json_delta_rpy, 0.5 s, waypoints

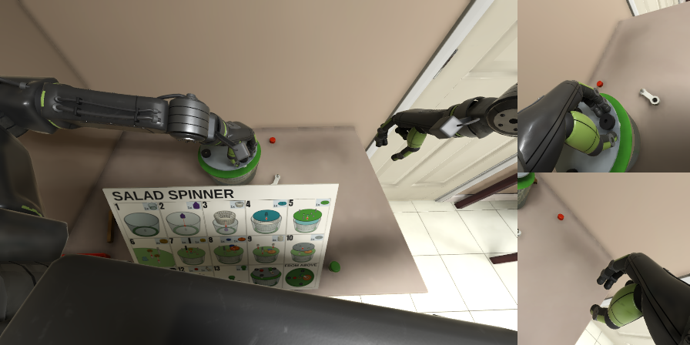R 453 -267 197, -1 0 -100, 90 45 -1, 33, tips 15 23 124, 24 71 125, 7 70 125, -10 40 66, -21 39 60. L 414 105 142, 0 0 -100, -87 49 0, 32, tips 15 -24 124, 24 -70 125, 6 -70 125, -10 -40 66, -21 -39 60. Base. Head 9 56. Camera 92 10 560, 55 8 -83, 15 -99 0

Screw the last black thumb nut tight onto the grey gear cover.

{"right": {"position": {"x": 0.0, "y": -0.4, "z": 1.3}, "rotation": {"roll": 0.5, "pitch": -0.2, "yaw": 0.1}, "grip": 0.35, "thumb": {"thumb_x": -0.3, "thumb_y": -0.4, "thumb_z": 0.0}, "middle": {"middle_x": 0.0, "middle_y": 0.1, "middle_z": 0.0}, "ring": {"ring_x": -0.1, "ring_y": 0.0, "ring_z": -0.2}, "little": {"little_x": 0.2, "little_y": -0.1, "little_z": 0.1}}, "left": {"position": {"x": 1.3, "y": -1.7, "z": 2.1}, "rotation": {"roll": -0.3, "pitch": -0.4, "yaw": 22.0}, "grip": 0.34, "thumb": {"thumb_x": 0.2, "thumb_y": 0.2, "thumb_z": 0.0}, "index": {"index_x": 0.0, "index_y": -0.1, "index_z": 0.0}, "middle": {"middle_x": -0.5, "middle_y": -0.2, "middle_z": 0.0}, "ring": {"ring_x": -0.1, "ring_y": -0.4, "ring_z": -0.7}, "little": {"little_x": -0.5, "little_y": -0.3, "little_z": -1.5}}, "base": {"forward": 0.1, "left": 0.0, "turn_left": 0.0}}
